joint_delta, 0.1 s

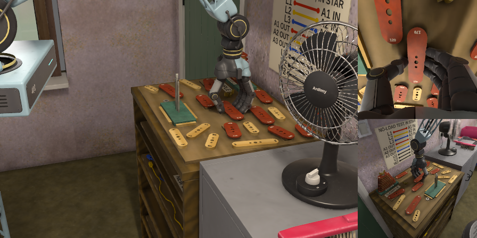R joints -39 58 -15 88 21 36 1, 710 363 35, 1 0 -100, 97 23 1, 40, tips 0 -35 175, 30 28 178, 0 28 178, -30 29 178. Torso joints 644. Camera 443 -1026 642, 6 90 -42, 100 -7 -1

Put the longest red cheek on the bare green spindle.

R499500500502500494500485t500508499i500497499m500497500r500497499
